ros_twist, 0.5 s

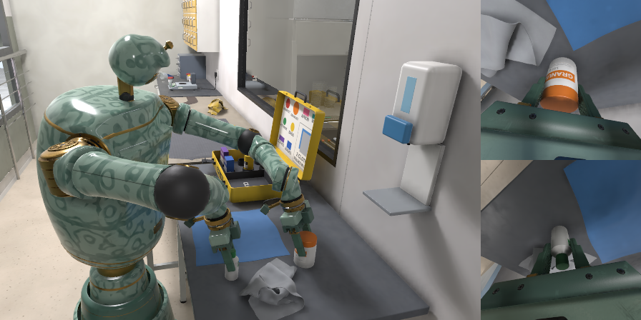R 405 -88 52, 26 4 -96, -13 99 1, 35. L 598 24 57, 36 -11 -93, 30 95 1, 57. Base. Camera 566 -838 663, -18 91 -38, 98 20 3

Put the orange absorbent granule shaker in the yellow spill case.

right_twist: {linear: {x: -0.001, y: 0.000, z: 0.066}, angular: {x: 0.00, y: 0.00, z: 0.00}}
right_gripper: {position: 0.030}
left_twist: {linear: {x: 0.000, y: 0.001, z: 0.042}, angular: {x: 0.00, y: 0.00, z: 0.00}}
left_gripper: {position: 0.051}
cmd_vel: {linear: {x: 0.000, y: 0.000}, angular: {z: 0.000}}
